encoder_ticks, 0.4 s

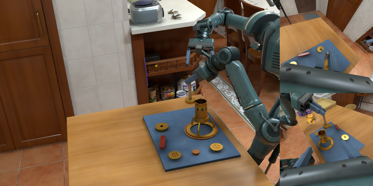R joints 65 84 -57 137 -73 42 -15, 379 -161 1077, 39 73 -56, 88 -47 0, 90. L joints 52 19 -36 120 -132 91 19, 479 7 1084, 54 -57 -62, -72 -69 0, 11. Torso joints 387. Base. Camera 882 1277 1705, -14 -88 -45, -98 20 -9
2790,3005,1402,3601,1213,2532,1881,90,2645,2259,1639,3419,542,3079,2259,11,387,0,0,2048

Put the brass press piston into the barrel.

2790,3005,1402,3602,1213,2532,1882,90,2677,2254,1542,3541,439,3173,2486,0,387,0,0,2048
